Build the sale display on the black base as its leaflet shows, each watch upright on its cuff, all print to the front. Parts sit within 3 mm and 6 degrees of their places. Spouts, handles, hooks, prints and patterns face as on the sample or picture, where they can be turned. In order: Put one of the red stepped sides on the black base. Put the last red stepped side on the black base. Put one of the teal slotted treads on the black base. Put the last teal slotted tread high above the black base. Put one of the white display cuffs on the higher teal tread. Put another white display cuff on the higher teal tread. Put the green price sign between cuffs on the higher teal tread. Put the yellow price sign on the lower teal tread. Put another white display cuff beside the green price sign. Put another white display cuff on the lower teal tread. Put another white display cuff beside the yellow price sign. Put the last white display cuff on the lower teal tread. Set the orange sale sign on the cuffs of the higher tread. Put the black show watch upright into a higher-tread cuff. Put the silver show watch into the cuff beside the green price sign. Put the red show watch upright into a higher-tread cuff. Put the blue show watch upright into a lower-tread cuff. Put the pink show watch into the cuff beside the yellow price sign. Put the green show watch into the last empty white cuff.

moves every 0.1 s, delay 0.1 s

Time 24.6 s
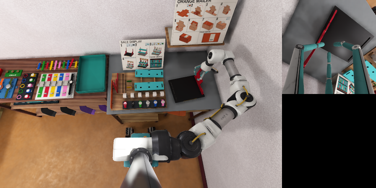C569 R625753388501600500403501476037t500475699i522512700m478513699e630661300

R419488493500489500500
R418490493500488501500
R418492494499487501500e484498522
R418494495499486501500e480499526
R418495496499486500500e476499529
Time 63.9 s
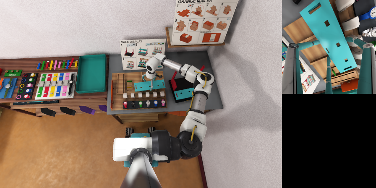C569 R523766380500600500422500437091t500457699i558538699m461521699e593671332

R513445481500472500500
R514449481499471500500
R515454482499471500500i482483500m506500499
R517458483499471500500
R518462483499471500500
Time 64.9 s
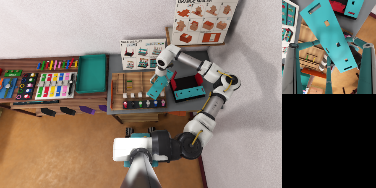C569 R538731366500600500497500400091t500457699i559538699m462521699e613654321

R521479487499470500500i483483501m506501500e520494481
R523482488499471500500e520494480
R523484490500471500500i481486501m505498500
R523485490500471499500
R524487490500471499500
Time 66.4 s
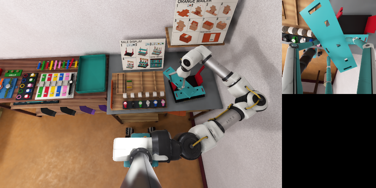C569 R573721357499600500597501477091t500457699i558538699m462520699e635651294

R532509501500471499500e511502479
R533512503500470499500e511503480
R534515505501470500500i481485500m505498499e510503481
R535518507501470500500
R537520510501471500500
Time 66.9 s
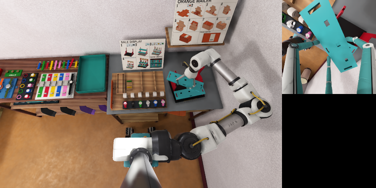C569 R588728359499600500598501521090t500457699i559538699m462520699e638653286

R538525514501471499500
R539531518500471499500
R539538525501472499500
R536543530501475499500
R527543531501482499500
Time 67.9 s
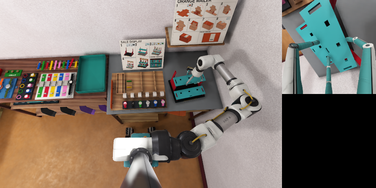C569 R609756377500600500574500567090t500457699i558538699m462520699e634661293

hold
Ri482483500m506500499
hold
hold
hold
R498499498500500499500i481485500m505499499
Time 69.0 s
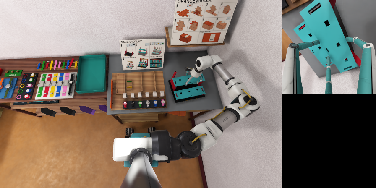C569 R608758377502600500574498567090t500457699i559538699m463520699e633661295

R499505499
R499505499
R499503499
hold
hold
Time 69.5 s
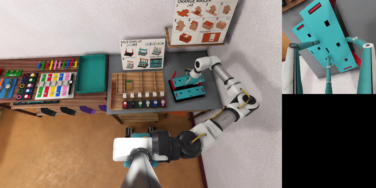C569 R609760377502600500574498567090t500457699i558538699m462520699e633662296

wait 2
R498499499t500505500i491492501m503500500
Rt500501500i500500501m500500501
Rt500499500i501500500m499501500
Rt500498500i501500500m499501500
Rt500498500i501500500m498501500
Rt500497500i502501500m497502500
Rt500486500i507502500m489507500
Rt500479500i512504500m483511500
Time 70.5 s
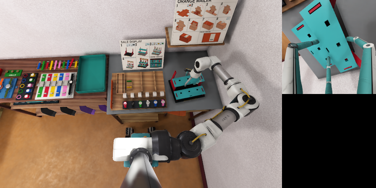C569 R608761378502600500574498567098t500453699i562540699m459522699e633662296

Ri510502500m485510500
Ri504500500
Ri499498500
Ri497498500
Ri497498500
Ri497498500
Ri496498500
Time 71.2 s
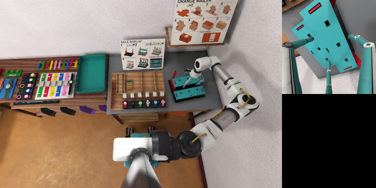C569 R608761378502600500574498567128t500433699i568539699m442533699e633662296

Ri496497500
Ri496497500
Ri496498500
Ri496498500
Ri496498500
Ri497498500
Ri497498500
Ri497498500
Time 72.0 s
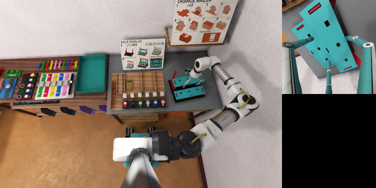C569 R608761378502600500574498567123t500433699i561536699m442533699e633662296

hold
R499495498i497498500
R499490498i497498501
R498483497i496497501
R496477496
R490474491500499500500t500506500i499500500m506497500
R481472483500498500500t500512500i502502499m511494500
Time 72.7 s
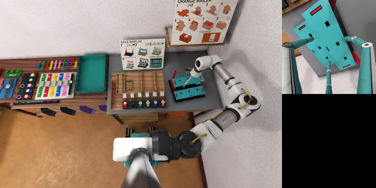C569 R608756377502600500574498567120t500433699i558533700m442533699e633661295

R466470474500496500500t500513500m511494500
R451469466500494500500t500512500i502501500m511494500
R439472462500492500500t500512500m511494500
R431477461499489500500t500512500m511494500e499492503
R426483464499487500500t500512500m510494500
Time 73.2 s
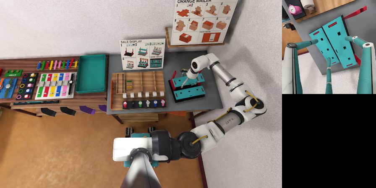C569 R593744367502600501570498572097t500452699i560535699m458524699e636657291

R423487468499485501500t500501500i498499500m501500500
R420493472499484501500t500504499i490494500m506497499
R419497476499483501500t500502500i498499500m502499500
R418502479499482501500t500504500i496498500m504498500e466502546
R417505483499482501500t500504501i495497500m503498501
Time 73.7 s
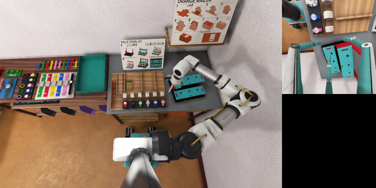C569 R557740353502600501550498587078t500463699i555532700m469518699e627656306

R417508486499482501500i490494500
R417510489499483501500i490494500
R417513492499483501500i490494500
R417515495500483501500i490494500
R417517498500484501500i490494500
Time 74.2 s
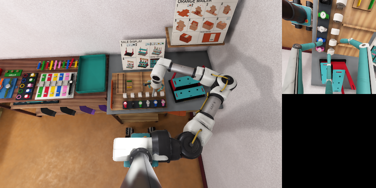C569 R522744348502600500525500597063t500467700i542524699m472516700e602660329

R418519500500485501500i490494500e429513534
R418520502500486501500t500503499i498499499m503498499
R419520504501487501500t500507498i495497499m509495498
R423520505501489501500t500499500i497498500m499500500
R431518506501491501500t500497501i496498501
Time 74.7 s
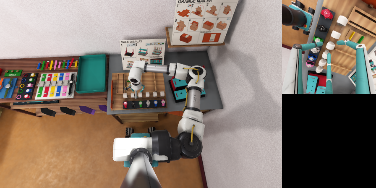C569 R487753349501600499504501600048t500471698i531518699m477513698e570666341

R444516505500494501500
R458513503501496501500
R474511502
R487510500501499501500
R496509500
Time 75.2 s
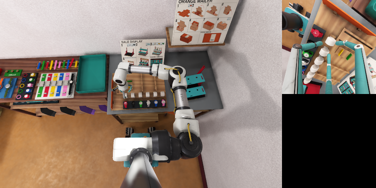C569 R468760351501600500496500600053t500467700i529517700m472516699e554671342

hold
hold
hold
hold
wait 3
R498505499
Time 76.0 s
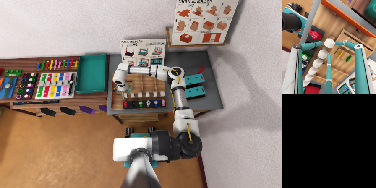C569 R467762351500600500496500600053t500467700i529517700m472516699e554672342

R498512499
R498521499
R499527499
R500525499
R500519499
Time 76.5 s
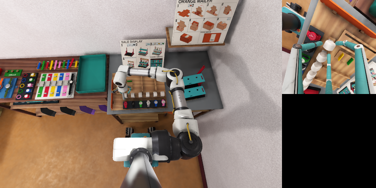C569 R467769352500600500496500600053t500467700i529517700m471516699e553675341

R499510499
R499504499
hold
Rt500503500i497498500m502499500
Rt500509500i493495500m507496500
Rt500512500i489494500m510494500
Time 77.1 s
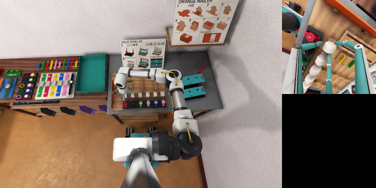C569 R467773351500600500496500600052t500468700i528516700m472516699e552678341

Rt500512500i489494500m510494500
Rt500502499i497498499m503499499
Rt500505498i492496497m508496497
Rt500510496i487492495m513493495
Ri486492495m514492496
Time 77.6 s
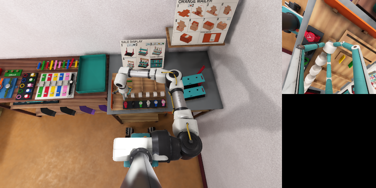C569 R467773352500600500496500600035t500477699i521512700m478512699e552678341

Rm513493496
hold
hold
hold
R499493499
R499486499
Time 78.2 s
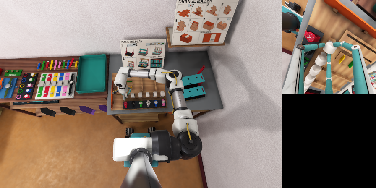C569 R467773352500600500496500600033t500478699i520511699m479512699e552678341

R500475499500501500500
R503466499500503500500
R511455500500508500500
R522447502500515500500
R538444503499524499500
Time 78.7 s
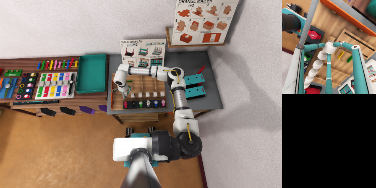C569 R469762352500600500500500600033t500478699i520511699m479512699e555672342

R553447504499532499500
R564453505499537499500
R571461506499540500500
R575468508499541499500
R577474510499541499500
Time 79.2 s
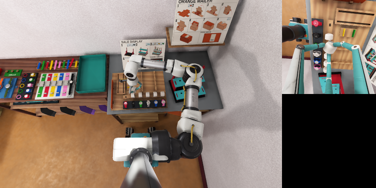C569 R494740354499600499549501587033t500478699i520511699m479512699e585659338

R578480511499541499500
R579484512499541499500
R579488513499541499500e559492462
R580491514499541498500e556491459
R579494515500541498500t500508498i486494496m514493496e549495459
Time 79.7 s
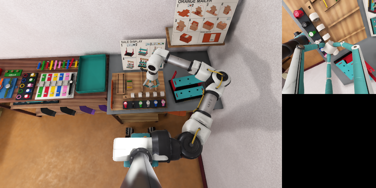C569 R528732360499600498591502542033t500478699i520511699m479512699e611655322

R579496516500541498500e545497458
R579498517500541498500
R579500519499540499500
R579502520499540499500
R579505522500540499500
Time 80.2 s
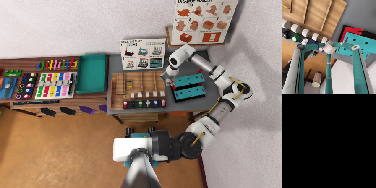C569 R559731367500600498599500488033t500478699i520512699m479512699e625654309

R578506523500540498500
R577507525500540498500
R576509526500540498500e507501489
R575511527500540498500e503500495
R573512527500538498500
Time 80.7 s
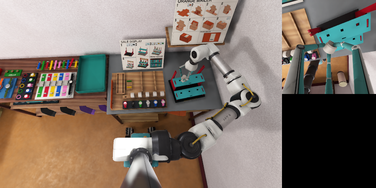C569 R593734377499600497575499433033t500478699i520512699m479512699e632656299

R568512527500536497500
R559512525500531498500
R547511521501526498500
R533508515501519498500
R521507510501513498500
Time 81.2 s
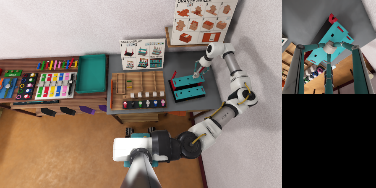C569 R621740389499600496532496405033t500478699i520512699m479512699e629658302

R511507505
R504508502
hold
hold
R498499498i487493495m515494495
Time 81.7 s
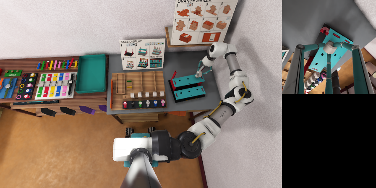C569 R627744392500600497521497402033t500478699i520512699m479512699e627659305

hold
hold
hold
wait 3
R499500499500501501500
R499501500500502502500
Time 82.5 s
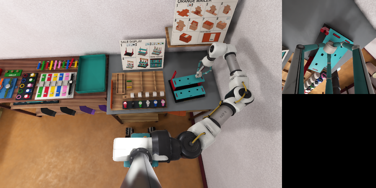C569 R627744392500600497521497402033t500478699i520511699m480512699e627659304

R499502500
R499503499
R498504498
R498505498
R499505499
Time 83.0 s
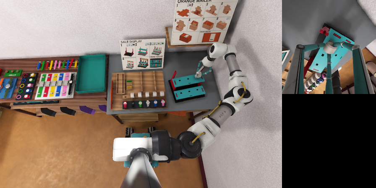C569 R627746392498600497519497402033t500478699i520511699m480512699e627660305

R499506499
hold
Ri485494496m513493496
hold
hold
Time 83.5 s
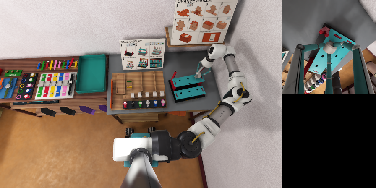C569 R627748392498600497519497402033t500478699i520512699m480512699e626661305

hold
Rt500504499i493497498m507496498
Rt500500501i500500501m501500500
Rt500499500i501500500m499501500
Rt500499500i501501500m499501500
Rt500498499i501501499m498501499
Rt500497500i502502500m498501500
Rt500495500i504502500m496502500
Rt500495501m497502501
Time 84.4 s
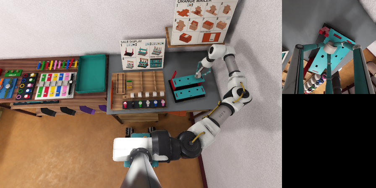C569 R627749392498600497519497402039t500475699i523513699m477513699e626661305

Ri502501500
hold
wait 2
R499493499
R499486499
R499478499
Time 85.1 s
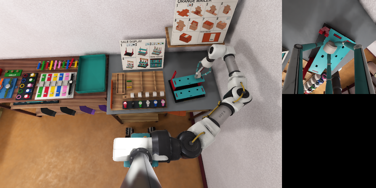C569 R627748392498600497519497402047t500470700i526515699m474515699e627661305

R498475499t500497500i502502500m498501500
R494478497
R488484494500501500500i502501500
R476486487500502500500
R463487481500504500500
